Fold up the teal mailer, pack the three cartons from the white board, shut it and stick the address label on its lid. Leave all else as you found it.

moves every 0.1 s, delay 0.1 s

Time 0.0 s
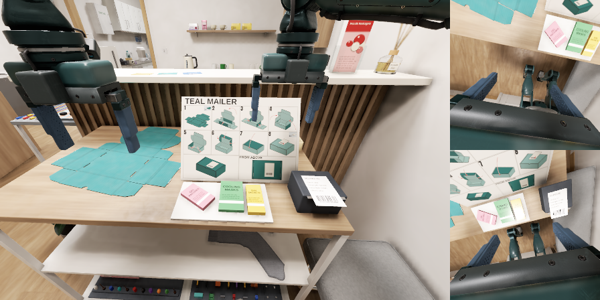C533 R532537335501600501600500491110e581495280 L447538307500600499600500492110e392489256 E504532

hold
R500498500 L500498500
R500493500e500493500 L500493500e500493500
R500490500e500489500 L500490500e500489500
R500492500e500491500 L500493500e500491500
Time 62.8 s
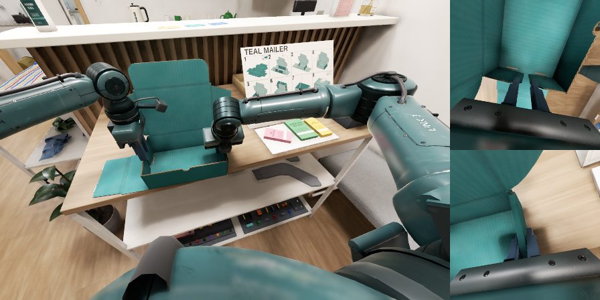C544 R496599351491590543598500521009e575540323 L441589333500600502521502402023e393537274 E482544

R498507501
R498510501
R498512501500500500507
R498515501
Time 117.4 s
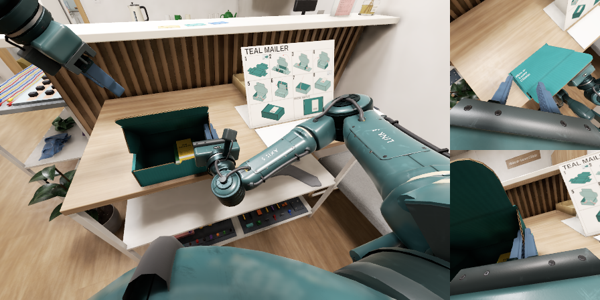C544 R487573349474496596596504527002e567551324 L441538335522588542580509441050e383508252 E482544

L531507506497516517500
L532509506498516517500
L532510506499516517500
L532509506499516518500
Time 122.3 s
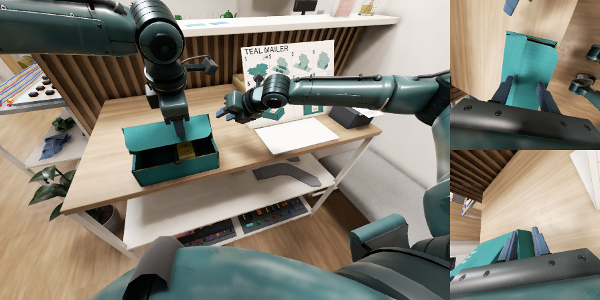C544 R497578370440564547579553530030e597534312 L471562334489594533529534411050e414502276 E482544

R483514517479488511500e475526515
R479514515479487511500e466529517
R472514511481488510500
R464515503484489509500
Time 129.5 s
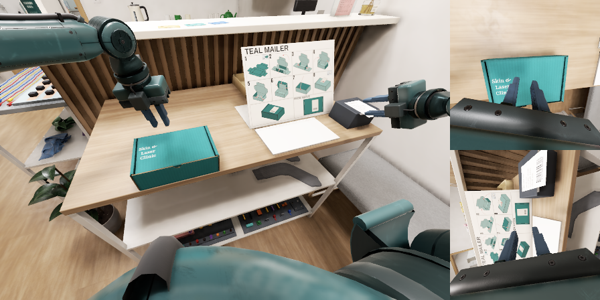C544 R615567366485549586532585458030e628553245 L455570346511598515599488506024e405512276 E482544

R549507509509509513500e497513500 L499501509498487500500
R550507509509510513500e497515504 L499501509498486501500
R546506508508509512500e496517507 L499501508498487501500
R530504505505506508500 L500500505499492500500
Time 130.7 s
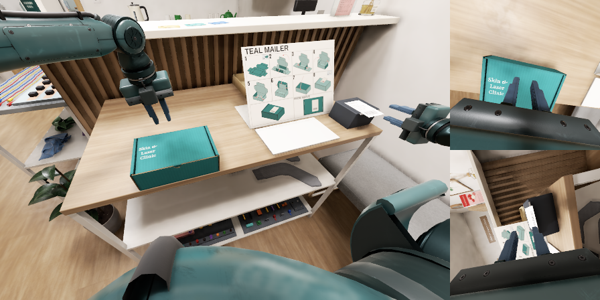C544 R642578374490517598501599483030e623571248 L454571351506599513595490530024e412512280 E482544

R499517522512501501500
R498508522508500501500
R499501514
R499501505
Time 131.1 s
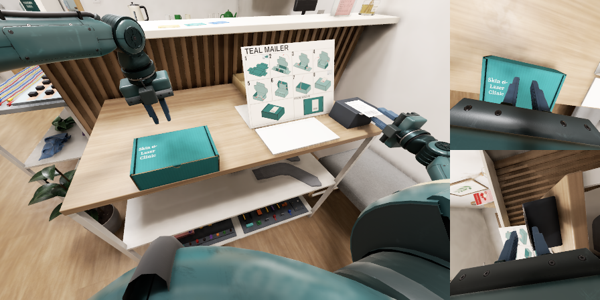C544 R641584383491500600499600500030e614585260 L454571351506599513595490530024e412512280 E482544

hold
hold
R500502503
R499503506
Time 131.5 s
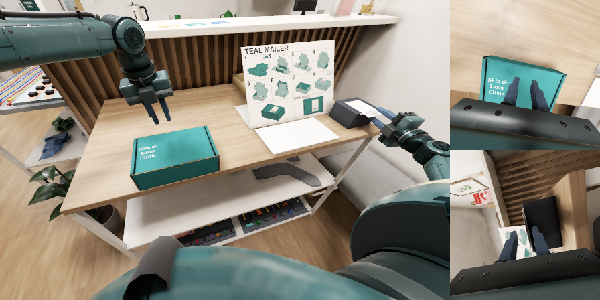C544 R641584384491500600500600500030e613586261 L454571351507599513595490530024e412512280 E482544

R499502505
hold
hold
hold
R500500500500500500470
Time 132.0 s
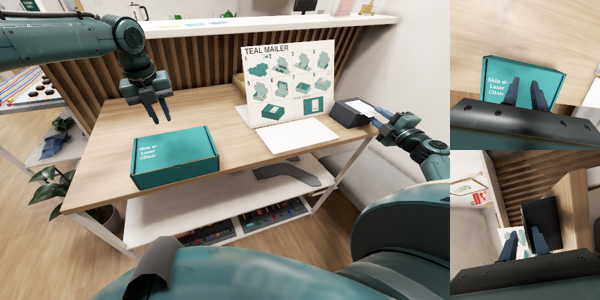C544 R641585385491500600500600500030e613586263 L454571351507599513595490530024e412512280 E482544

hold
hold
hold
hold
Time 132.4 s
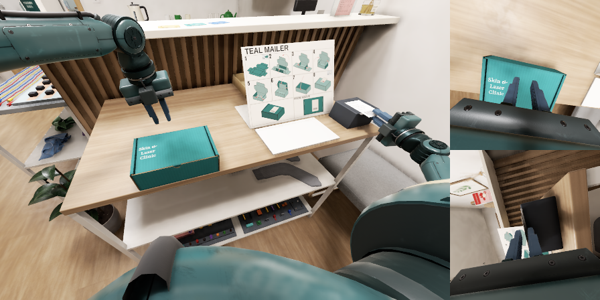C544 R641585385491500600500600500009e613586263 L454571351507599513595490530024e412512280 E482544

hold
hold
hold
R500493500
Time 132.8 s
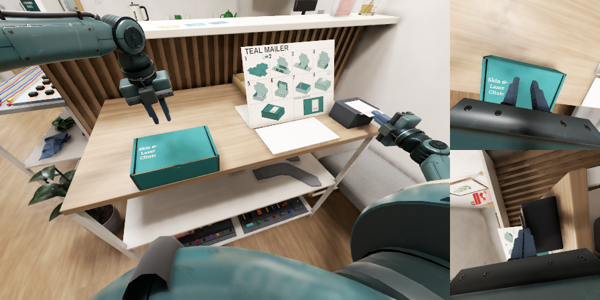C544 R641585385491500600500600500000e613586263 L454571351507599513595490530024e412512280 E482544

R499479499
R487473497500501500500e515482484
R466479493500504499500
R449489490500506499500
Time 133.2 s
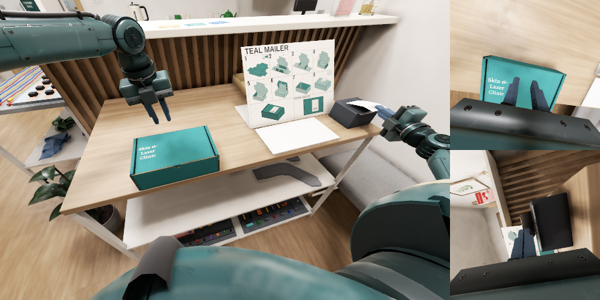C544 R639578385492500600500600500000e616582260 L454571351507599513595490530024e412512280 E482544

R440494489501506500500
R436497489501506500500e522448496
R434500488500506500500e517445513
R434502487499507500500e510449529
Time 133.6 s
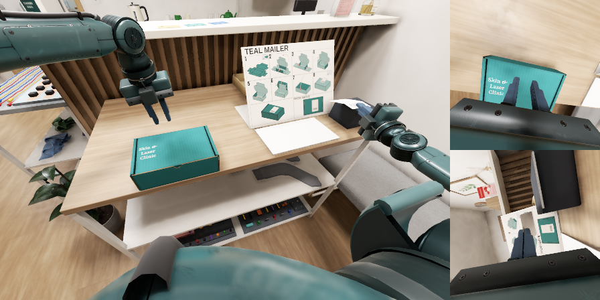C544 R615574380501499600500600501000e625565252 L454571351507599513595490530024e412512280 E482544

R435501487500507500500e502456543
R435500487500506500500e495463553
R435499486500504500500
R433499484e479484558
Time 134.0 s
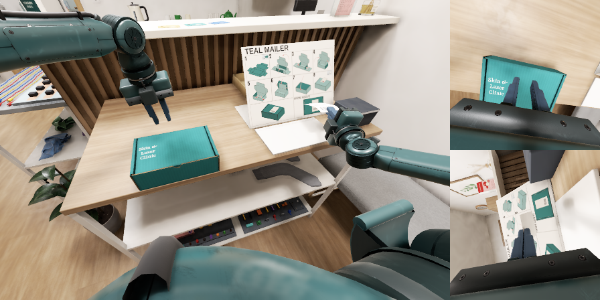C544 R587575374510501599500600499000e627545268 L454571351506599513595490530024e412512280 E482544

R434498484e474496555 Le499502500
R433498483501499500500e469504553
R429500479500497500500e462512553
R430500478500495500500e459515548
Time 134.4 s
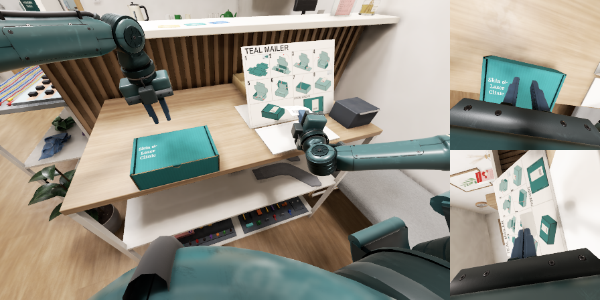C544 R559574368511500599500600500000e617542291 L454571351506599513595490530024e411513280 E482544

R435498480500494500500e458518540
R435498479500493500500e457525534
R434499478500492500500e457535526
R433499477500492500500e453544519
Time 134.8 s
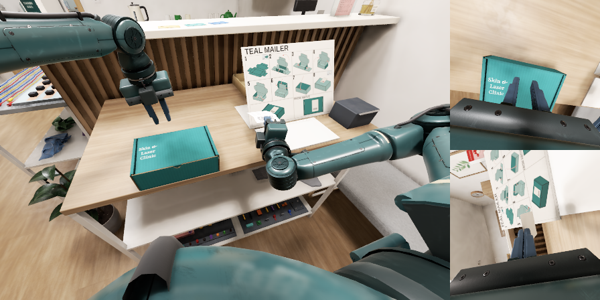C544 R530574358502501600500600499000e599550309 L454571351506599513595490530024e411513280 E482544

R433499476500493500500e449549513
R437499476500494500500e446550505
R443499477499496500500e446547498
R447498476e445543492
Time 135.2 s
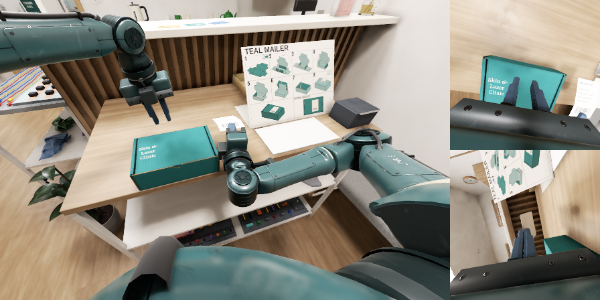C544 R502574349492501600500600499000e578570315 L454571351506599513595490530024e412513280 E482544

R447498475499498500500e442541485
R448498475498499499500e441538478
R449498476498500499500e442534472
R459499480e454525473
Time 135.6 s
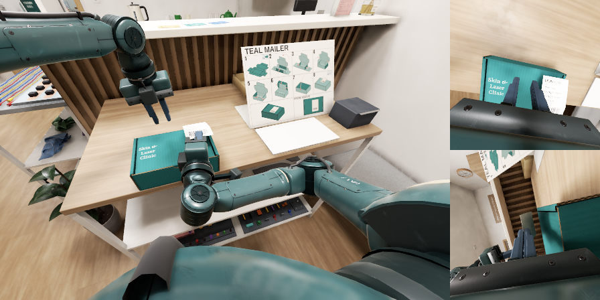C544 R479573338491504599501600496000e553588309 L454571351506599513595490530024e411513280 E482544

R478500488499499500500e477512485
Re496503497
hold
hold
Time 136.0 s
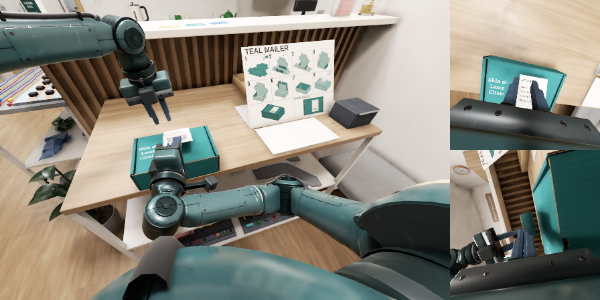C544 R468573333490506599502600494000e540594302 L454571351506599513595490530024e411513280 E482544

R501510501498500499500e504508492 L511508502500500504500
R502520501495500498500e506516483 L522517504500500508500
R502522501495500498500e506518480 L523526503500500508500
R501518500496499498500e504515482 L514529501500500506500
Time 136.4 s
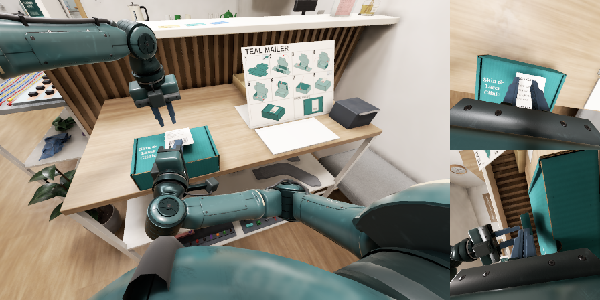C544 R469577333491509599503600491000e541598299 L459574352501599513595495530024e417513282 E482544

R500511499e502509489 L505524500
R500504500499500500500e501503495 L502515500
L500510500
L500509499
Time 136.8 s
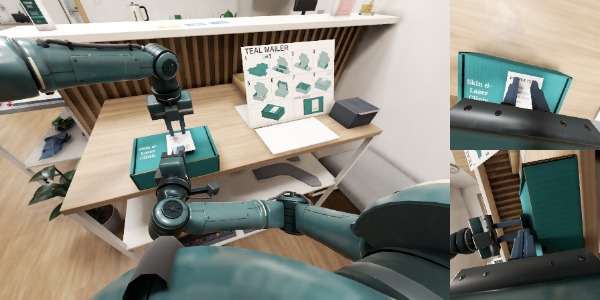C544 R469582334490513599504599487000e542602294 L463585352496599513595500530024e421517285 E482544

L500506500
L500503500
hold
hold
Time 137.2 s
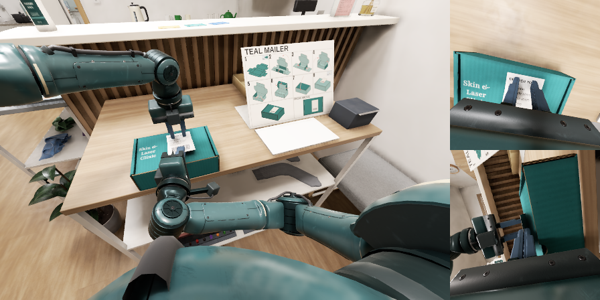C544 R469582334490513599504599487000e543602294 L463586352496599513595500530024e421518285 E482544

R500499500500500500512
R500498500e498505494
R500498500e498507491 L500503500
R500499498e499507490
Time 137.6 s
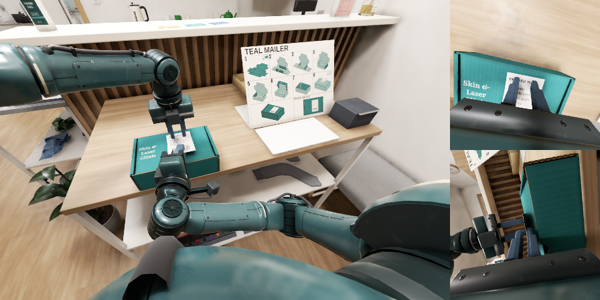C544 R469581334490513599504599487012e542603293 L463586352496599513595500530024e421518285 E482544

R504498488501500500500e500511481
R508499476502500501500e503518470
R511502473503500501500e507518468
R512507476505500501500
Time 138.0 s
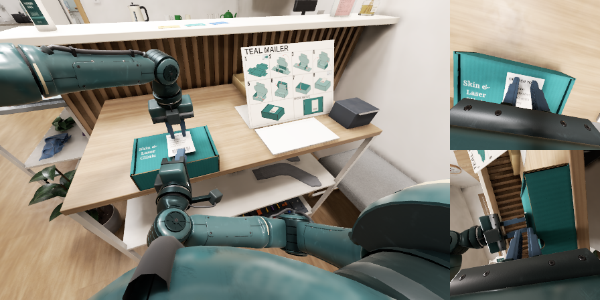C544 R471581327490511599503599489012e542608285 L463586352496599513595500530024e421518285 E482544

R514516485507500502500
R515525493507501502500
R512527502505501501500
R504516508 L500503499
